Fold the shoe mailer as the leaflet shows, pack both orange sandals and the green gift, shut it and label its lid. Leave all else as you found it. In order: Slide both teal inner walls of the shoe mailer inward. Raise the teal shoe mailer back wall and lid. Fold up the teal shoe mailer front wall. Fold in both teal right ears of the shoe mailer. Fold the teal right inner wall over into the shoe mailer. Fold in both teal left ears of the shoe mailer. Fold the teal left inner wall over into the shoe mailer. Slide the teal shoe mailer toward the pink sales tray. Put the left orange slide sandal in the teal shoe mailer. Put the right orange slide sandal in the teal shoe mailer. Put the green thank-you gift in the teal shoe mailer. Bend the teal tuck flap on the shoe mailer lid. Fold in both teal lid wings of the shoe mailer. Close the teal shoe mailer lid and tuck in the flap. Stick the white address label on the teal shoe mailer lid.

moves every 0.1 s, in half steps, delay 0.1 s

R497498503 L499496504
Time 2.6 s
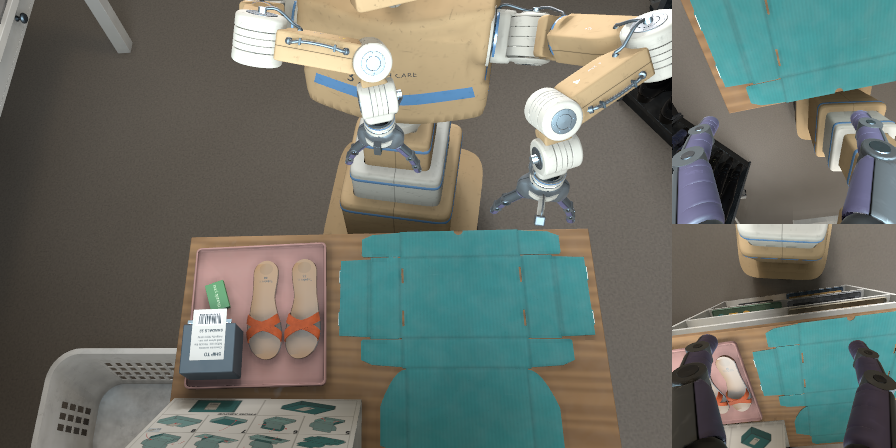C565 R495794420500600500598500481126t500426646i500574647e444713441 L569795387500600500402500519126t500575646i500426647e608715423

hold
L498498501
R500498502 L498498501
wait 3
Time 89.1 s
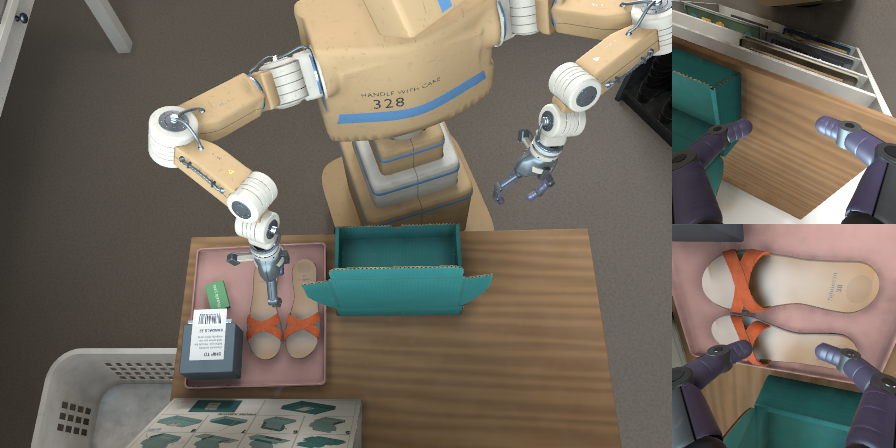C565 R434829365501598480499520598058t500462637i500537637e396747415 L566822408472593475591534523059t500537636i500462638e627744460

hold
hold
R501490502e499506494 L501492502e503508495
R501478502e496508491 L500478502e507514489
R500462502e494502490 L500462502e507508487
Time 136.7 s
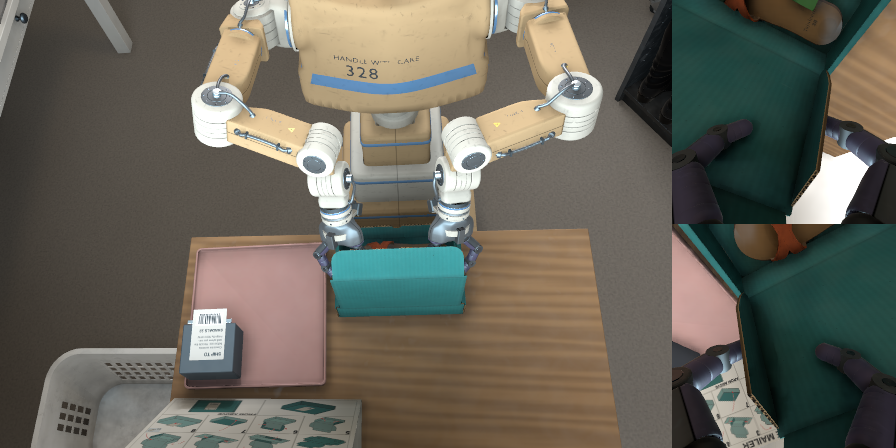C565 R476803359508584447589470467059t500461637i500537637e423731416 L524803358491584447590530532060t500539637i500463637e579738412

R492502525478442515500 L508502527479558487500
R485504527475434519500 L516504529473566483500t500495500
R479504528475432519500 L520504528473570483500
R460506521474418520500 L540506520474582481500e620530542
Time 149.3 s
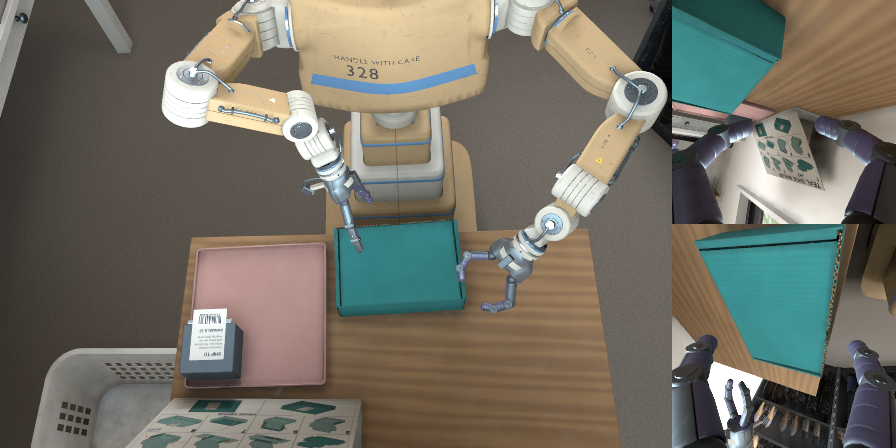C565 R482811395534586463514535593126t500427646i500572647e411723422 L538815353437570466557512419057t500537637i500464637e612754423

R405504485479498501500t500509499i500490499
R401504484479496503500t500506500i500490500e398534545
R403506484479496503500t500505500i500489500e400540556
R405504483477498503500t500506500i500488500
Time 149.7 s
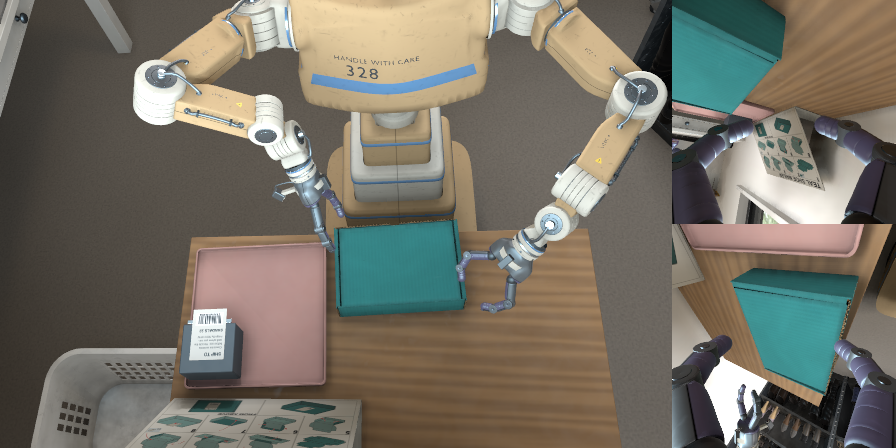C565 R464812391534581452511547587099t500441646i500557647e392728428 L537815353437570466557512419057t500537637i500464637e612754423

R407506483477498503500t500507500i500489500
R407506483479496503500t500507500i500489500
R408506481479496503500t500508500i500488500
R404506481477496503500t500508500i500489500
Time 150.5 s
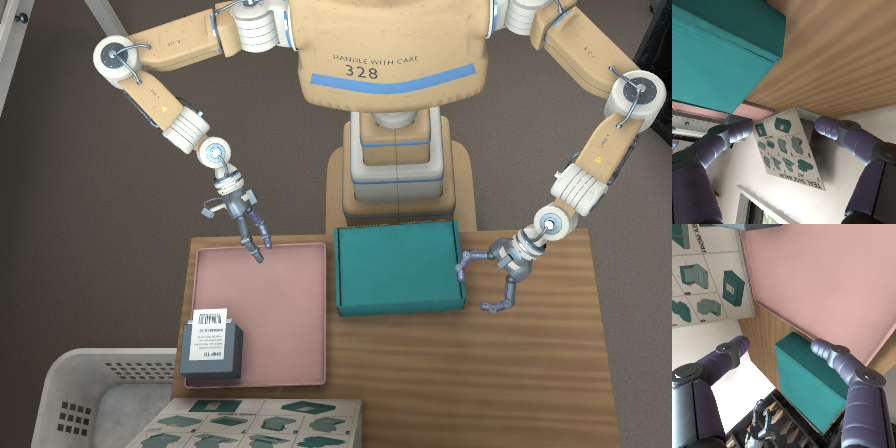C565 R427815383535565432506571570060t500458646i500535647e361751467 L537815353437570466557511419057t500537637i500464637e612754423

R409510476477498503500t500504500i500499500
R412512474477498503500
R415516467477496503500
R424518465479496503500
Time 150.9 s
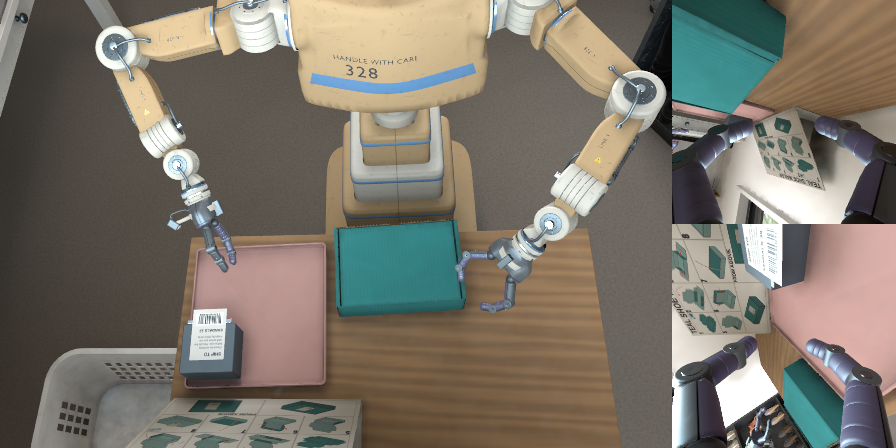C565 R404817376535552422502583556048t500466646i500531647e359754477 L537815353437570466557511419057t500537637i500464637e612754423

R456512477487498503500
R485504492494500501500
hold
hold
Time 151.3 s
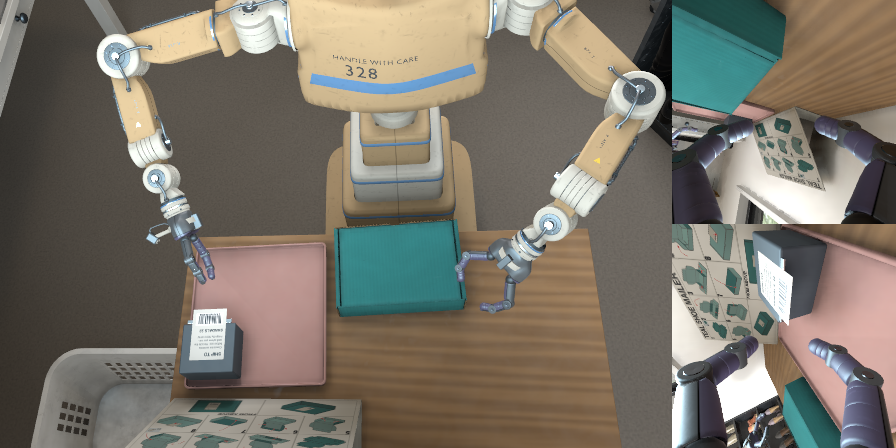C565 R394820371536545418499588548049t500466646i500532647e360756474 L537815353437570466557512419057t500537637i500464637e612754423

hold
R501496502
R501506494498500500500t500505500i500495500
R501522478494500501500e510516461
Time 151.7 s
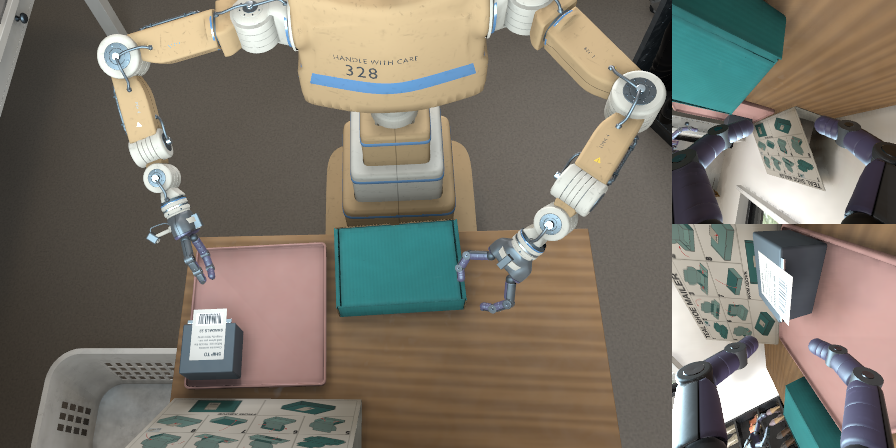C565 R394820371536544418500588547049t500467646i500532647e360756474 L537815353437570466557511419057t500537637i500464637e612754423

R502534466492500500500t500505500i500495500
R501538461492502500500t500505500i500494500
R502530459490502500500t500505500i500494500
R503522455489500502500t500505500i500494500
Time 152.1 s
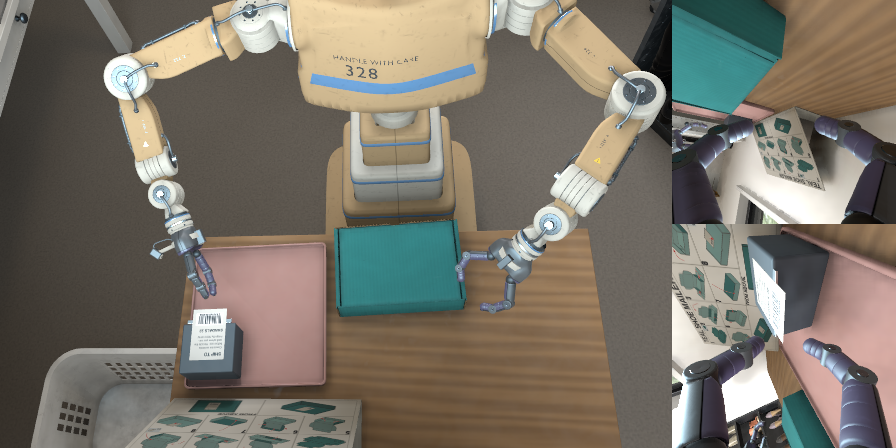C565 R394828363536539416500591542035t500474646i500526647e362760464 L537815353437570466557511419057t500537637i500464637e612754423

R504512458491500502500t500505500i500494500
R504502466t500505500i500494500
R503496480t500505500i500494500
R502494492t500505500i500494500
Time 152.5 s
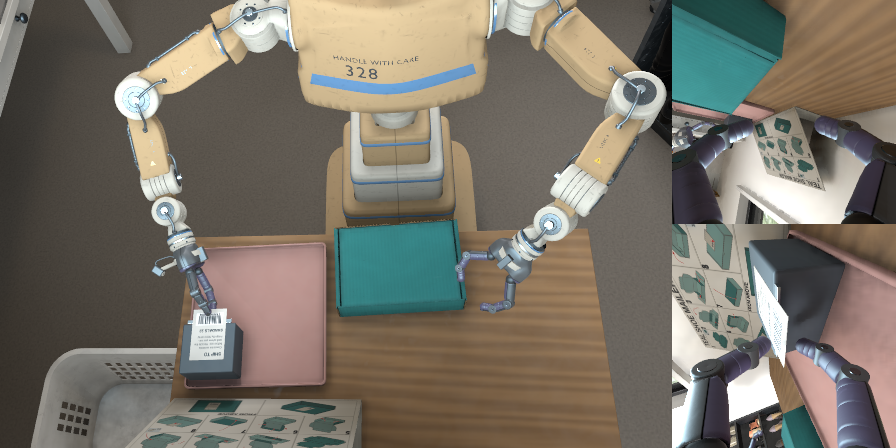C565 R394831355536536414499593538024t500479646i500519647e367765455 L537815353437570466557511419057t500537637i500464637e612754423

Rt500505500i500494500
Rt500505500i500494500
Rt500505500i500494500
Rt500505500i500494500
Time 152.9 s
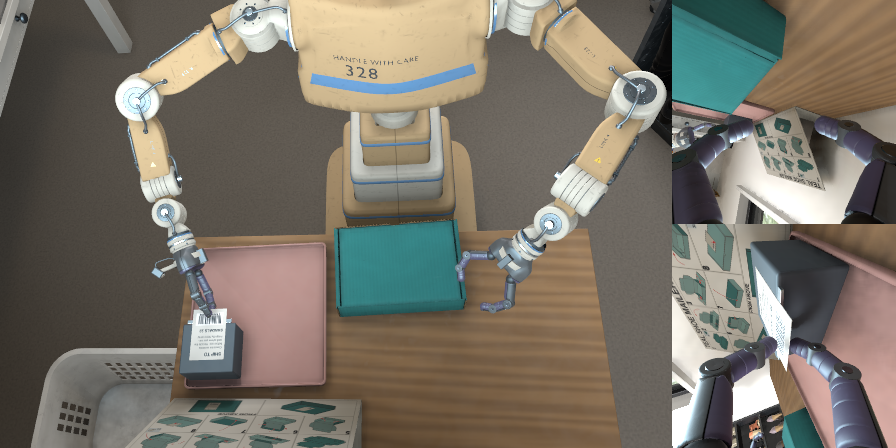C565 R394830354536536414500593538009t500486646i500512647e367765455 L537815353437570466557511419057t500537637i500464637e612754423

Rt500505500i500494500
Rt500505500i500495500
Rt500505500
Rt500505498i500491496
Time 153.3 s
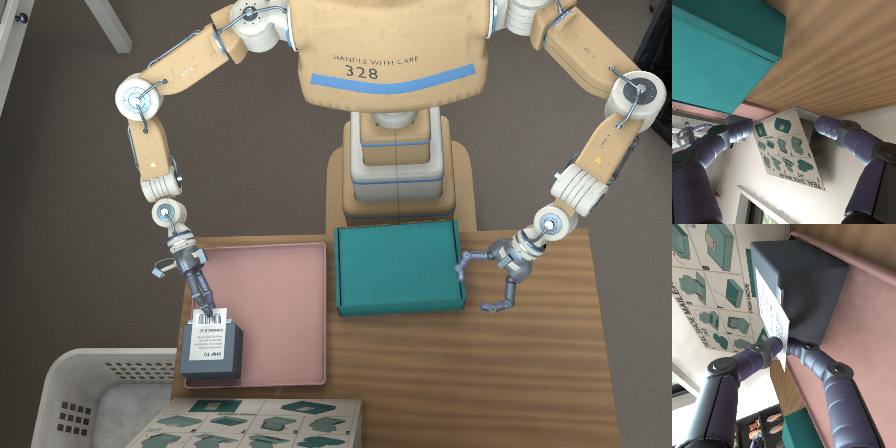C565 R394830354536536414499593538000t500491646i500507647e367765455 L537815353437570466557512419057t500537637i500464637e612754423

R502496500t500513492i500478487
Rt500521487i500467478
R501496506t500523486i500466476
R501496515i500467477
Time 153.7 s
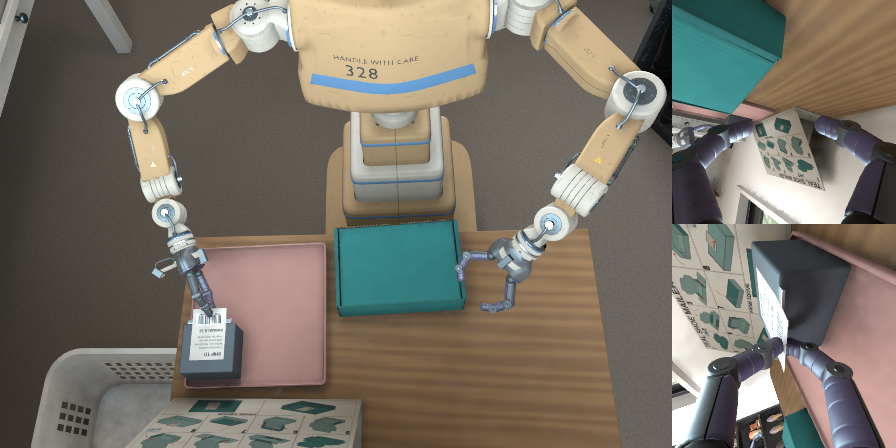C565 R394830353536535414499593538000t500493645i500505646e367765455 L537815353437570466557512419057t500537637i500464637e612754423

R499496529502500499500i500468478
R499492547506500499500
R500482558510500500500i500469479
R503472565512500501500i500470480
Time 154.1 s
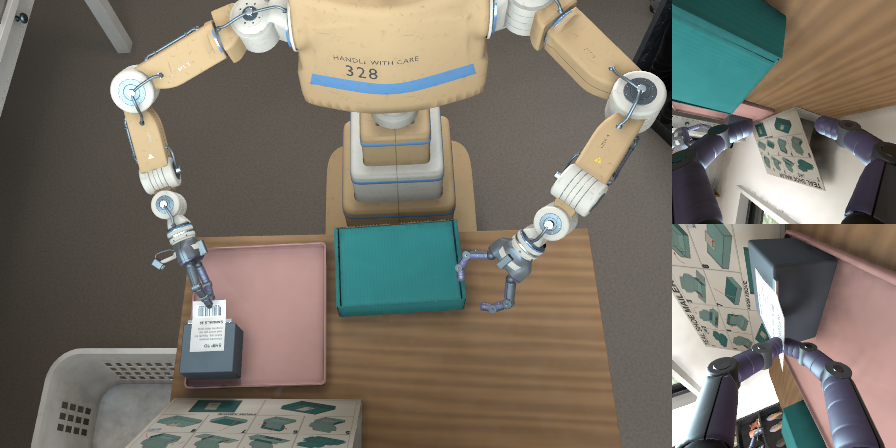C565 R394829360535538415500591540000t500493645i500503645e365763459 L537815353437570466557511419057t500537637i500464637e612754423

R502458568516500500500
R502442568521498499500
R502446558516498500500
R503470530508498500500
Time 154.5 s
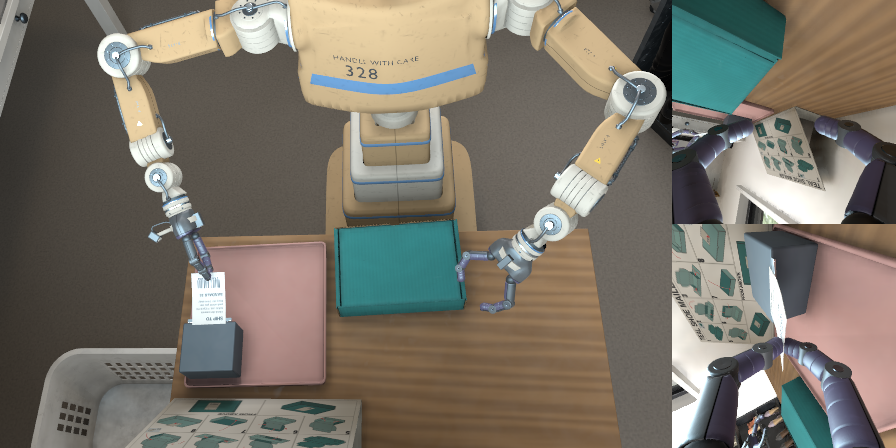C565 R394820374535548420500586551000t500493645i500504646e360756475 L537815353437570466557512419057t500537637i500464637e612754423

hold
hold
R501496502
R523478506502500500500
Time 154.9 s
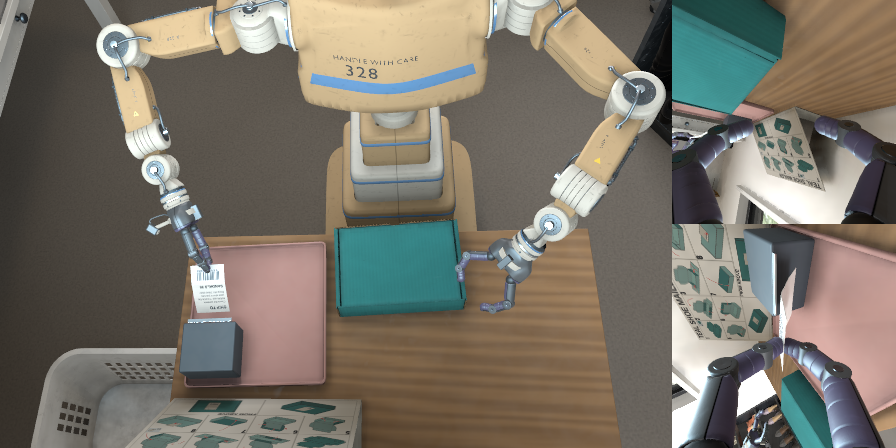C565 R394819376536550421500585553000t500493645i500504646e359755480 L537815353437570466557512419057t500537637i500464637e612754422

R564448509506500499500
R598436512508498500500
R616446512510498500500
R623460510510498500500
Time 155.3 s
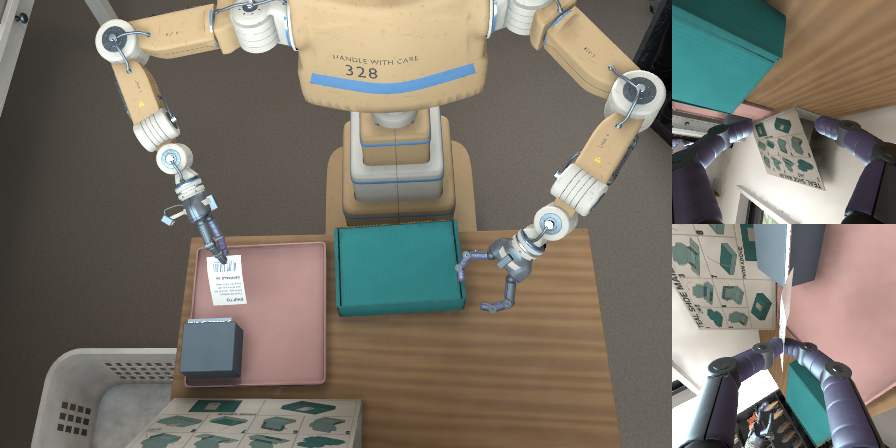C565 R408810378536553423500582557000t500493645i500504646e359754480 L537815353437570466557511419057t500537637i500464637e612754423

R630468509510498500500
R628478509510498500500
R631482510510500500500
R628486509510500500500e564464363
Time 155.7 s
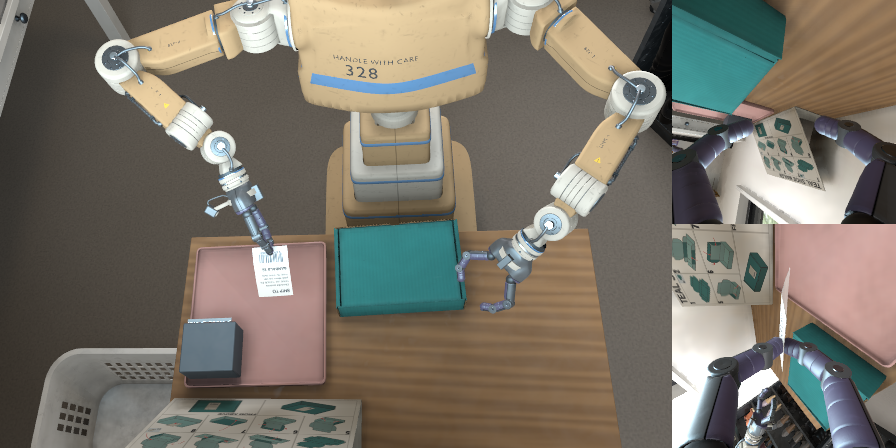C565 R435805379537559428499578563000t500493645i500504646e362752463 L537815353437570466557512419057t500537637i500464637e612754423

R632488508510498500500e589452355
R632492508510498500500e614446361
R632496508510500500500e638448373
R628502509508500500500e647456398
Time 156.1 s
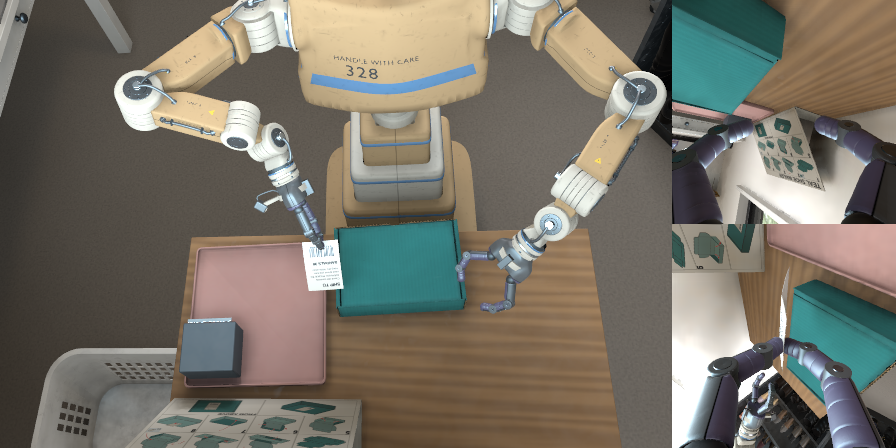C565 R463803380537563432498573568000t500493645i500504646e380743435 L537815353437570466557512419057t500537637i500464637e612754423

R631506510510500500500
R628516509510500500500
R626526508510500500500
R595530509
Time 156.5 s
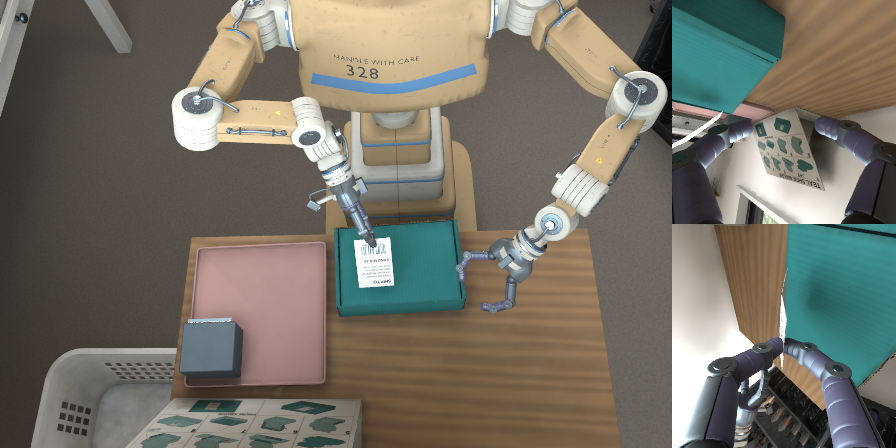C565 R490807381537568437498569573000t500493645i500504646e412736417 L538815353437570466557512419057t500537637i500464637e612754423

R546530507504498499500
R508526508 L478500507495506497500
R495520513 L443506515485514492500e473500483
R497520520 L419512521478518488500e464504479
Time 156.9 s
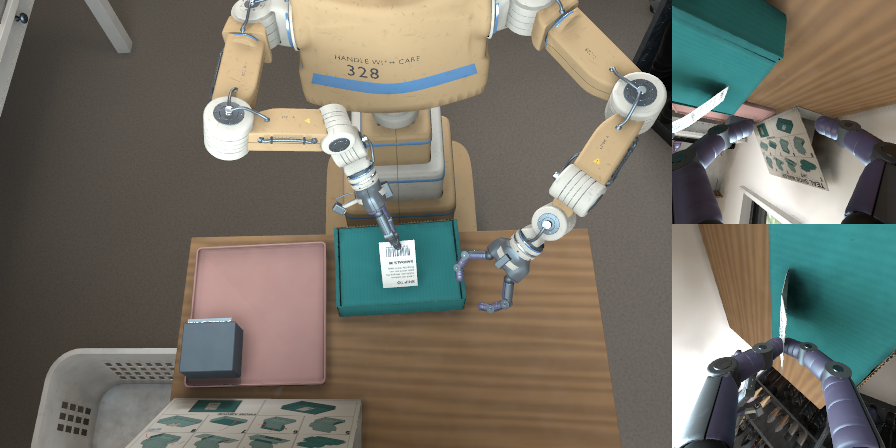C565 R499813382537570439497566575000t500493645i500504646e425740414 L535816353437570466555509417057t500537637i500464637e612754422

R498522524 L414514522476520488500e455506474
R498526526 L416518523476520488500
R498530526 L416518523476520488500
R499530522e511518497 L419528521477520486500
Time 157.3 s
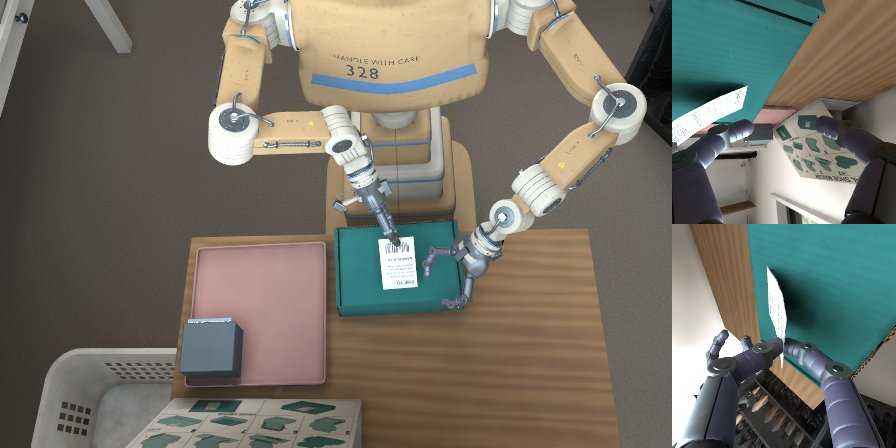C565 R499819387538570439497566575000t500493645i500504646e426744413 L517820358438569463542489410057t500537637i500464637e603755418

R498528518e508518500 L421538518475522486500
R499518512e502516500 L443540513480516491500
Re498510501 L475538510
L494528507
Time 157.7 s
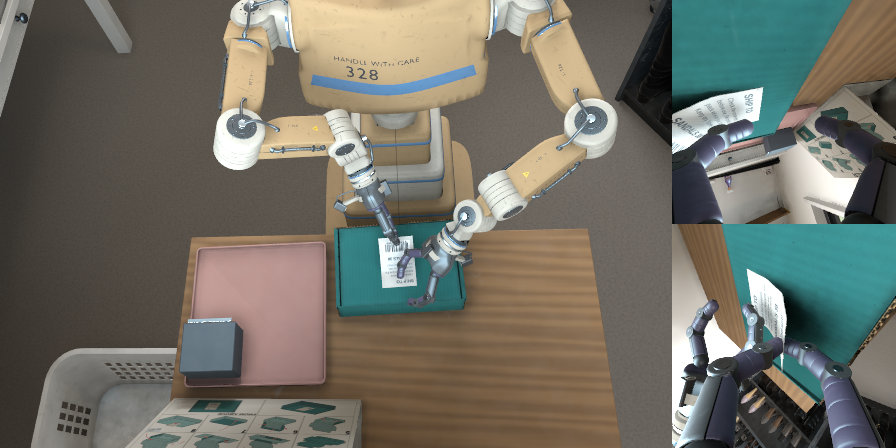C565 R499824390538570439497566575000t500493645i500504646e428748412 L503827360439569461528473408057t500537637i500464637e592760414

L501516506500500500500
Li500498501
hold
Li500497502
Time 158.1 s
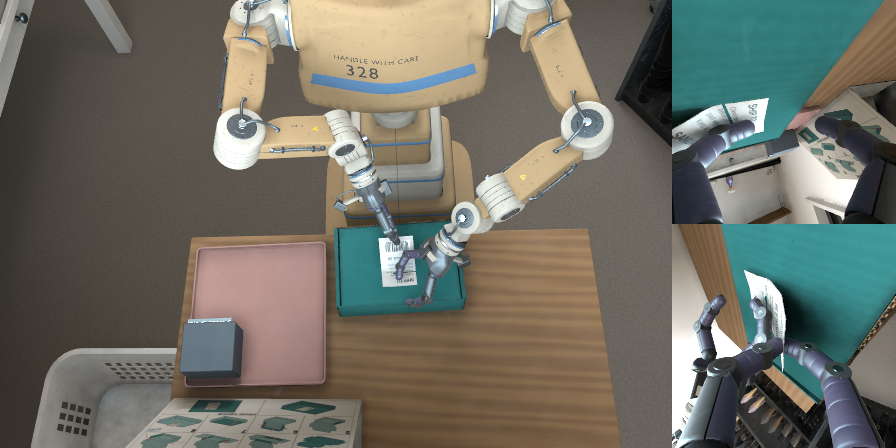C565 R499824390538570439497566575000t500493645i500504646e428748412 L502830361438569461528473408055t500537637i500465636e591762414

Rt500512494i500483491 L504506501i500496503
Rt500499500i500499500 L504510501
Rt500498500i500502500 Li500495503
Rt500496500i500504500 L502512500
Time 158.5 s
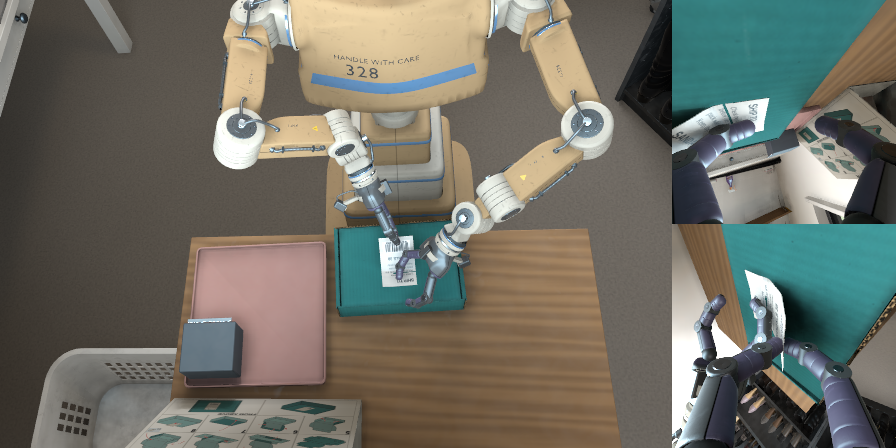C565 R499824390538570439497566575000t500492645i500504646e428748412 L502830361438568461528473408055t500537637i500466636e591762414

Rt500490500i500513500 Li500494503
Rt500489501i500516500 Li500493504
R499500506t500493500i500516499
R499502514t500498500i500512499 Li500492504
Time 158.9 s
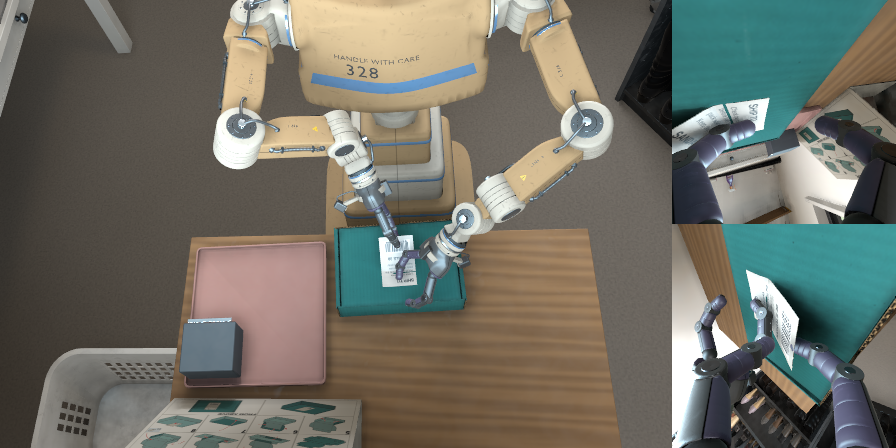C565 R499824389538570439498566575018t500481646i500517647e428748412 L502831361438568462528474408055t500537637i500466636e591762414

R499504522500500500500 Li500491505
R499504529
R499502531 L504512501i500492504
R498500533i500504500 Li500492504
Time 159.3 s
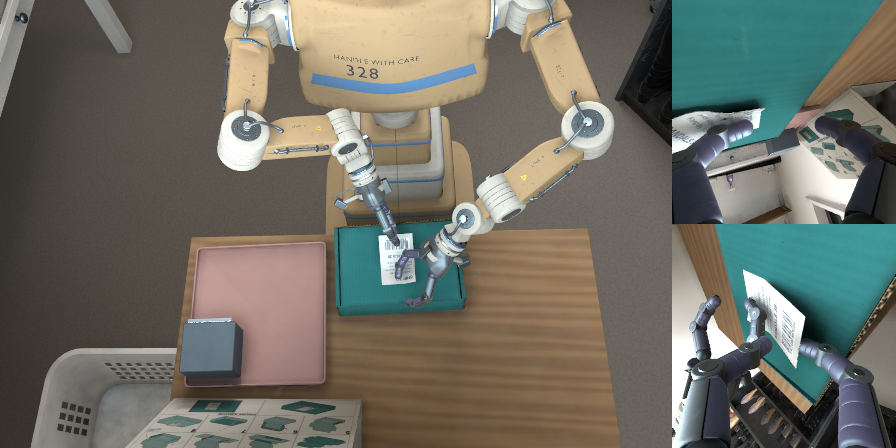C565 R499826392537569438498567574024t500481646i500521646e430749412 L502830361438568462528474407058t500537637i500463637e591762414

R497496530i500503500
R494494523i500497500 Lt500501500
R478484513506502501500i500495500 L503512503
R450466504516504504500 L504508509
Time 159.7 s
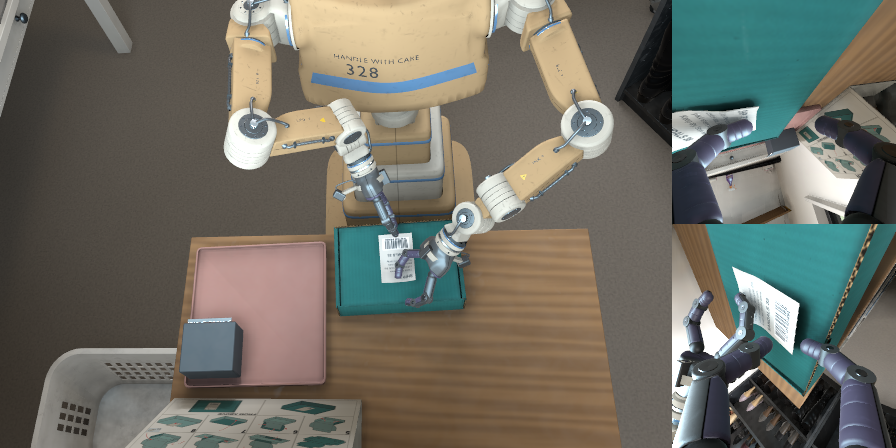C565 R498826398538570439498566575026t500481646i500523646e433749412 L502830361438568462528474408058t500537637i500463637e591762414

R425456494522506503500 L503506521
R416458492526506504500 L501508537
R414466489526506504500 L500506549
R415472487526506502500 L501506554
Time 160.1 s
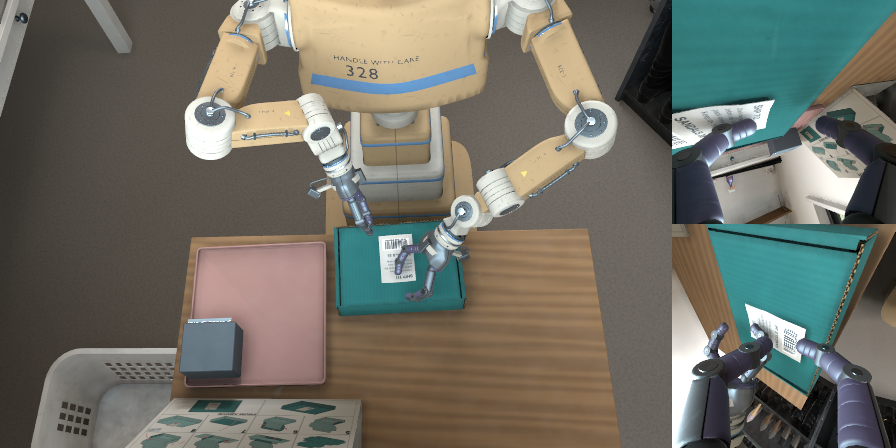C565 R485819396534578448499556583022t500481646i500520646e416741415 L502830364438568461528473408055t500538637i500466638e593762414

R413476485526506502500 L502506552i500488502
R412478482526506504500e418480548 L502506552i500487501
R410480480526506504500 L501506554
R414482481526506504500 L500506551i500487501e506498501
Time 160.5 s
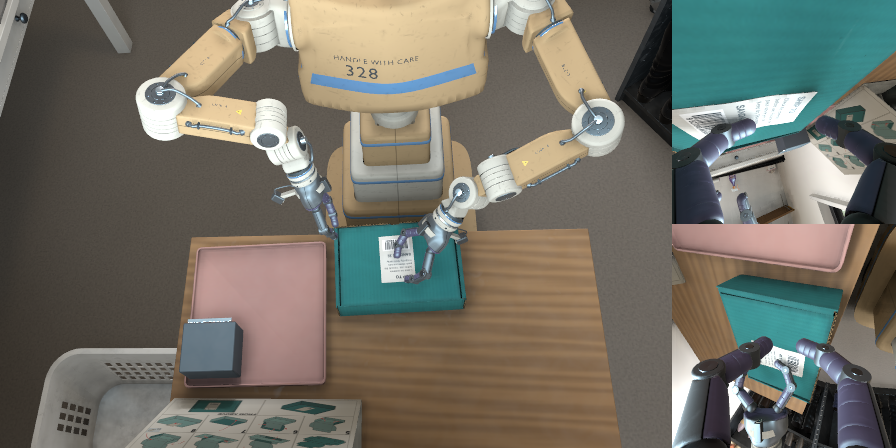C565 R464814393530588464502537593022t500481646i500520646e394737424 L502830376438568461528473408057t500538637i500465638e597763416

R432484485520504503500 L500504541i500488501e502498500
R468490494510502502500 L503504523
R492498500 Li500490501
hold
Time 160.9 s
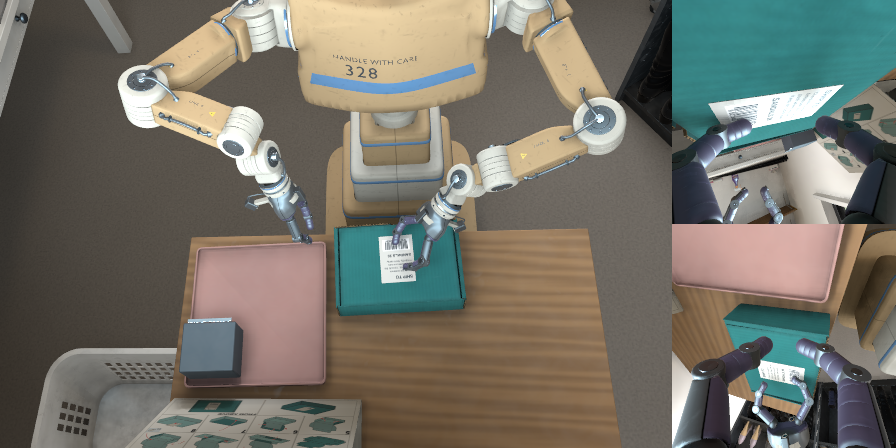C565 R452812390528592474504526596022t500481646i500520646e386735431 L502830382439568461528472408060t500538637i500462638e598762416

R501498502
Li500492501
Li500492500
R504498501
hold
Li500493501
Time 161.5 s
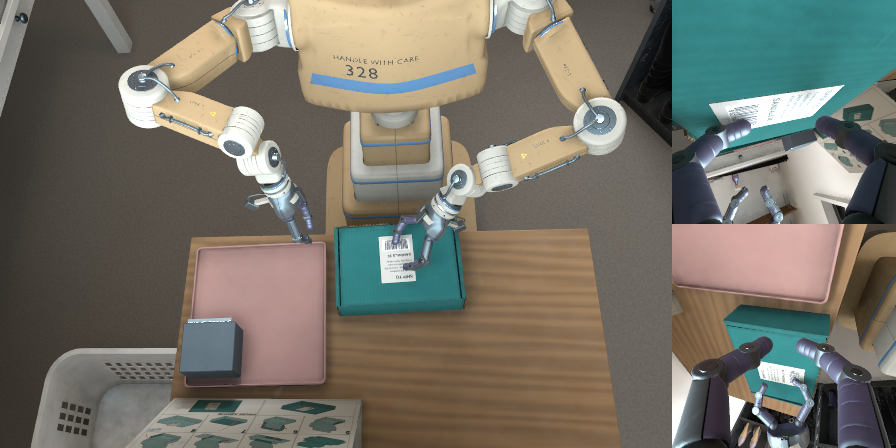C565 R452812390527593474504526596022t500481646i500520646e386735431 L502830382438568461528473408060t500538637i500461637e598762416

Li500494501
hold
R500494502t500492500i500507500 L507498504500500498500i500495501
R491486502502500499500t500482500i500517500 L532466504505494497500
R483478502503500497500 L561430503511488497500i500496501
R479474503503500495500t500490500i500511500 L586420501515484498500i500503500
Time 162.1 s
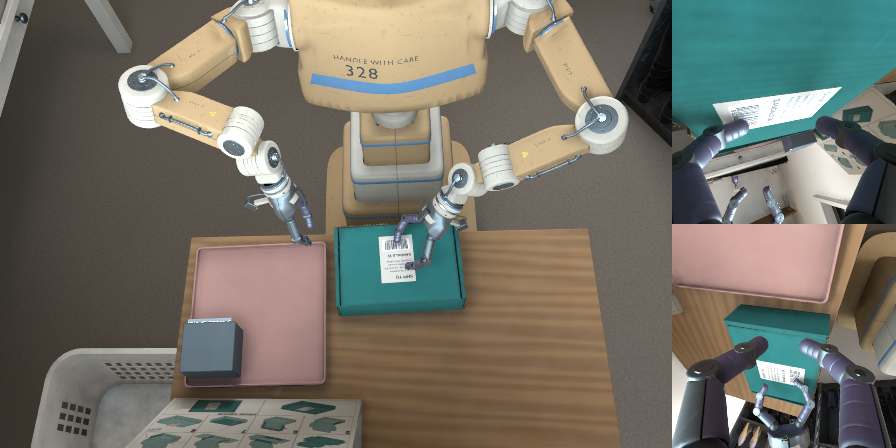C565 R451811390527593474505526597037t500473646i500526646e385735431 L504828382440570461529474408064t500538637i500458638e599760416

R477474503505498495500 L603436501516484496500i500506500
R477474501505498495500 L614448499516484496500i500506499
R475474500505500495500 L620454499517484496500
R475476502505500495500 L619460500517484496500e568462560
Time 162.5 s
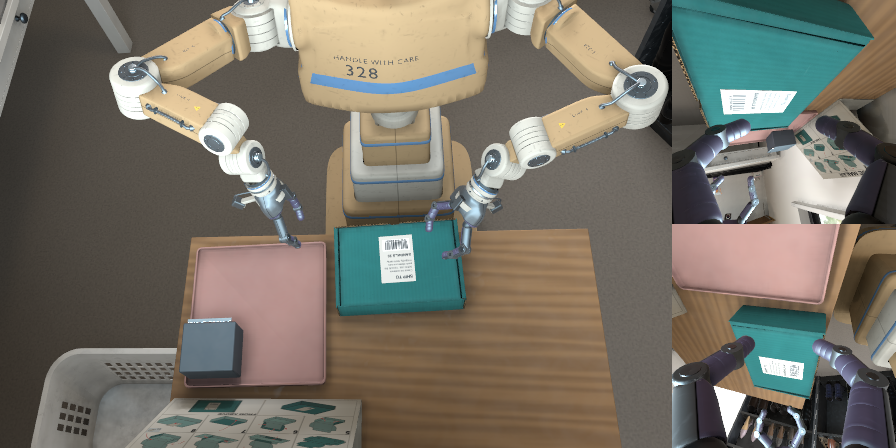C565 R447806390531592477505522597057t500463646i500536646e381734436 L525815382446575462539482410060t500538637i500461638e614749424

R477476503505498497500 L613466501515486498500e559468560
R487482503502498499500 L572478501511490498500e536486538
R496492501 Le508496510
L504496501
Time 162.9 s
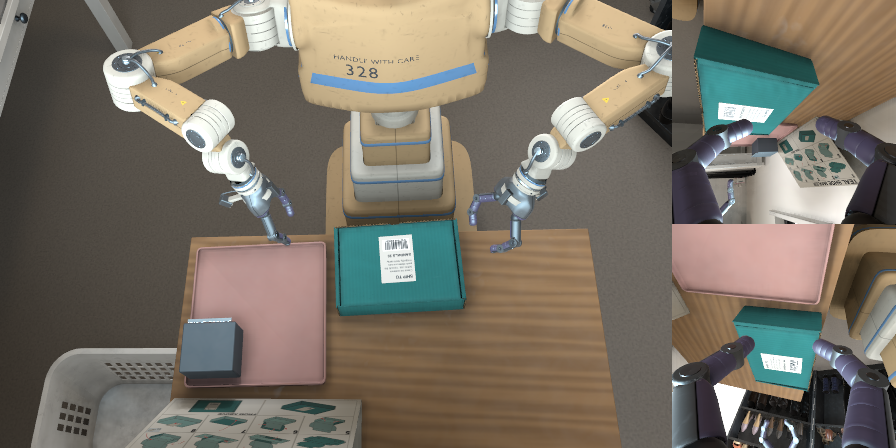C565 R442802390534592480504519598057t500463646i500537646e378733440 L546809382450579464548491413059t500538637i500463637e626743435

hold
hold
hold
L502496500
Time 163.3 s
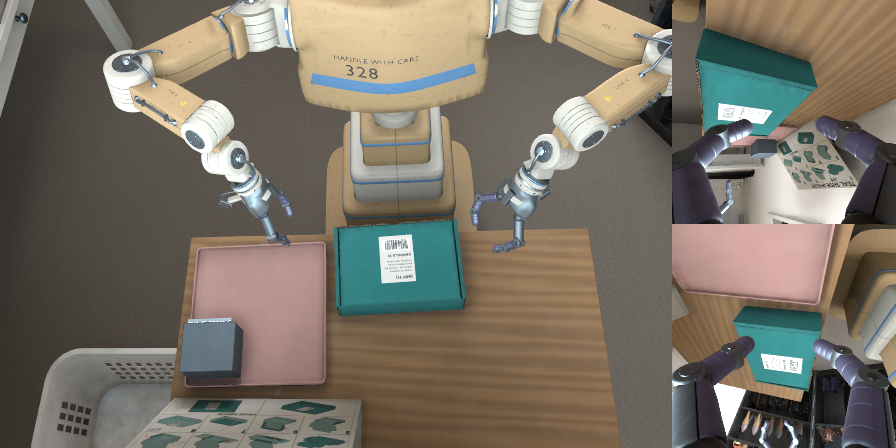C565 R442802390534592481504519598057t500463646i500537646e378733439 L546808382451580465548491413059t500538637i500463637e626743435

hold
hold
hold
L501498502
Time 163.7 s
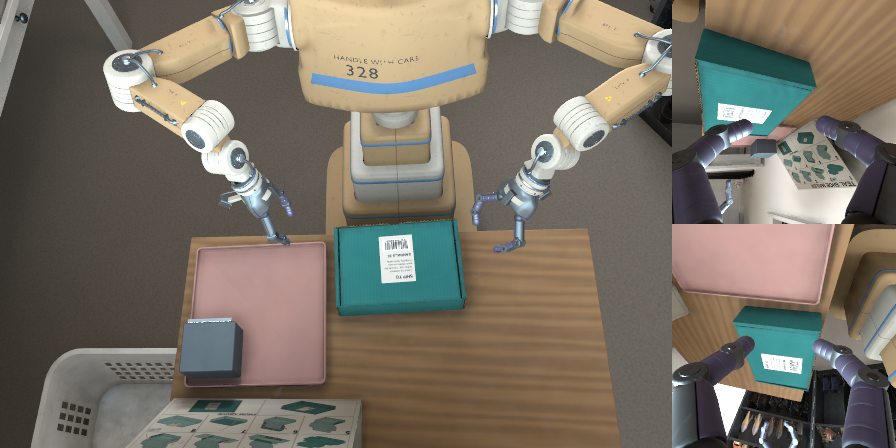C565 R442802390534592481504519598057t500463646i500537646e378733439 L547808381451580465548491413059t500538637i500463637e626743435

hold
hold
hold
hold
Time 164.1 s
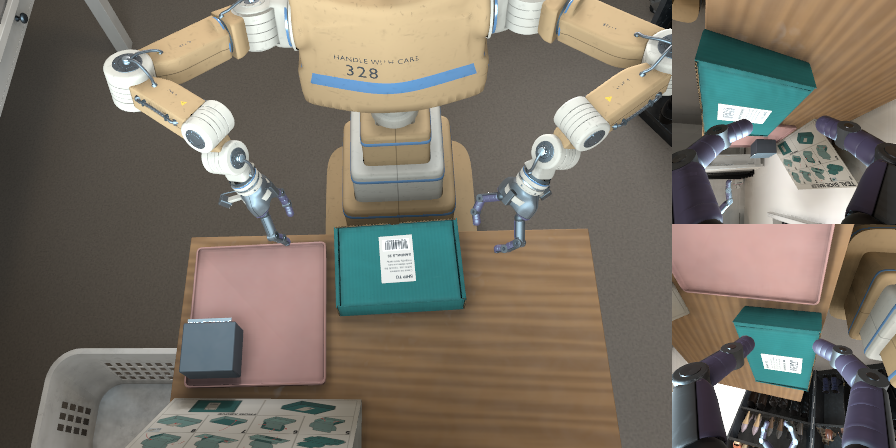C565 R442802390534592481504519598057t500463646i500537646e378733439 L547808381451580465548491413059t500538637i500463637e627743436

hold
hold
hold
hold
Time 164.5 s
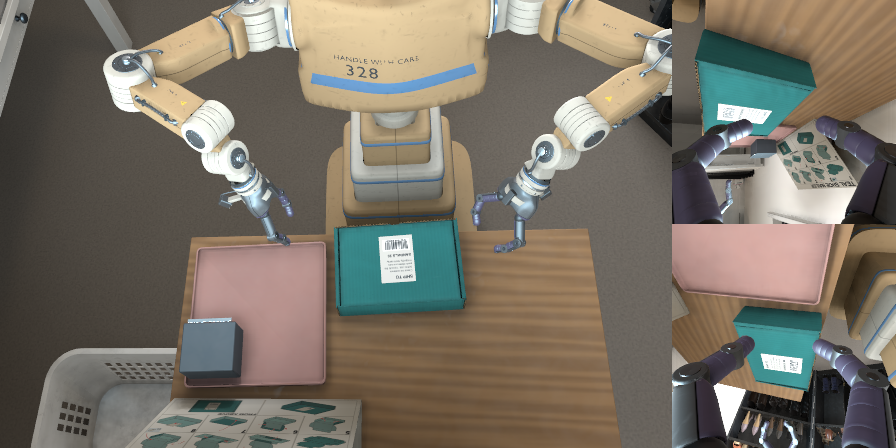C565 R442802390534592481504519598057t500463646i500537646e378733439 L547808381451580465548491413059t500538637i500463637e627743436

done
